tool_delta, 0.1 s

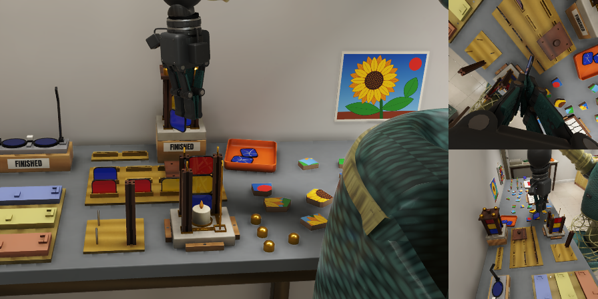R -55 410 1141, 6 100 -7, 75 0 66, 3. Base. Camera 1426, 1 40 92, 100 -3 0

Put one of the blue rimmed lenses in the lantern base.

R446488488503499532497 B500500500
